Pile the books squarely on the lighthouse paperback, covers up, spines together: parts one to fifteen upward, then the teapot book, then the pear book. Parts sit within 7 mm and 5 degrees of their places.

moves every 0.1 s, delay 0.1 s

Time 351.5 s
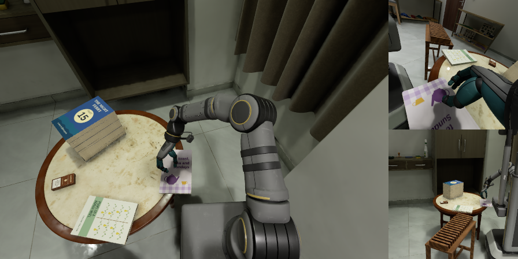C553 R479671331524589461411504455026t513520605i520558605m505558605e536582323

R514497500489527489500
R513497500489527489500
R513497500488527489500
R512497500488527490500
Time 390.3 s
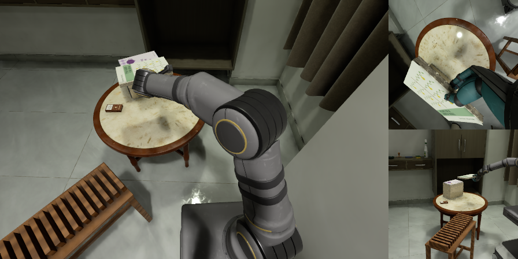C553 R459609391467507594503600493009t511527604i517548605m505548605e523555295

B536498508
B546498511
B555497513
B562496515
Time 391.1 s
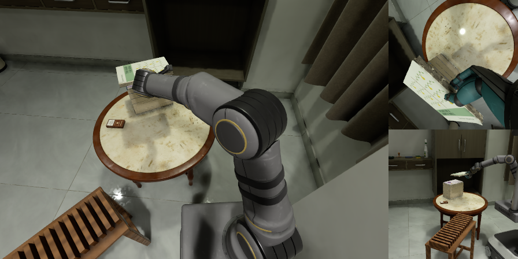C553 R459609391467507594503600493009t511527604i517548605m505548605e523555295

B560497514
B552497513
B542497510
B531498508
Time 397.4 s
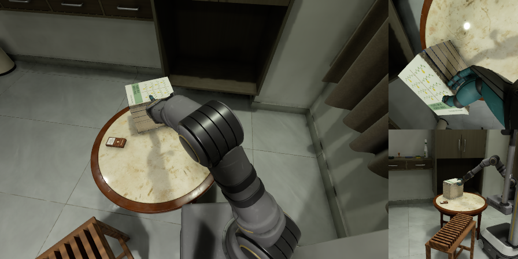C553 R458637391456507590503600494024t513521605i520558606m505558605e509562296

hold
hold
Ri500500499
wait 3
R504496493t500497500i500503500m500503500
R507490487t500492500i500509500m500508500e504490487
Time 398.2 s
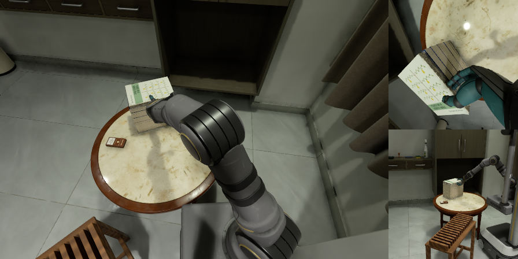C553 R458637391456507590503600494025t513520605i520558605m505558605e509562296

R507479486t500488500i500513500m500512500e518484490
R505469490t500490500e530483497
R505462494
R506455492m500502500
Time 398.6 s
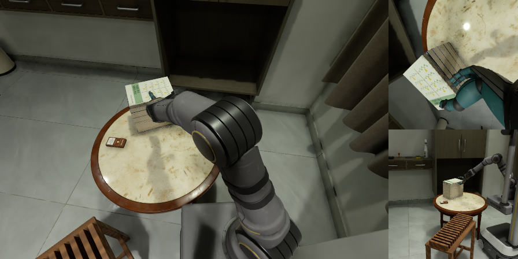C553 R460630387457507590503600494047t513510605i520570605m505569605e514558293

R507449487
R510448480
R512452476
R512461476
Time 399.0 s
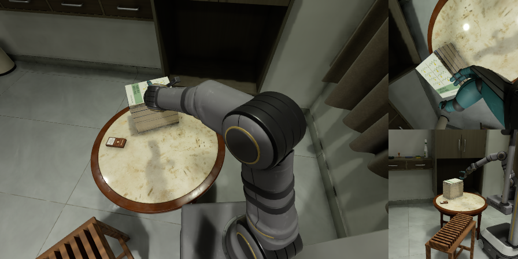C553 R463611381456507590503600494050t513508605i520571605m505570605e528550286

R510470480
R507481487
hold
hold
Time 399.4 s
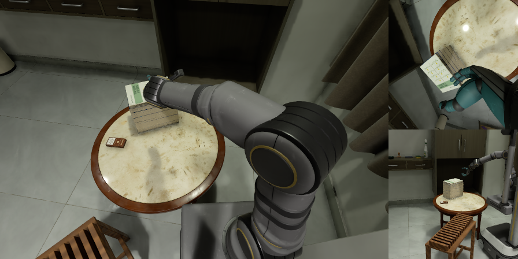C553 R465603375456507590503600494050t513508605i520571605m505570605e531547279

hold
hold
hold
hold
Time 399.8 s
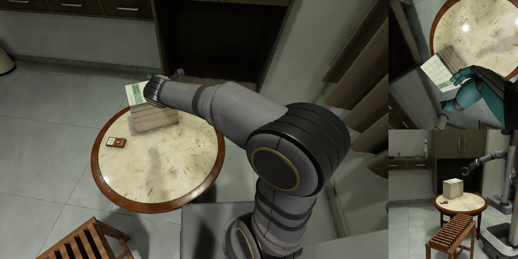C553 R465603375456507590503600494050t513508605i520571605m505570605e532547279

hold
hold
hold
hold
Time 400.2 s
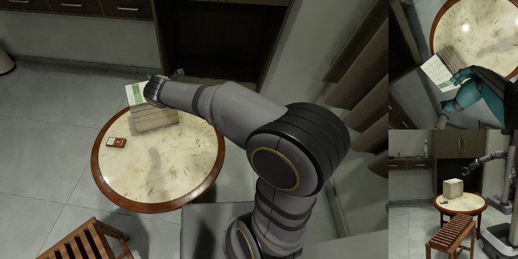C553 R465603375456507590503600494050t513508605i520571605m505570605e532547279

done
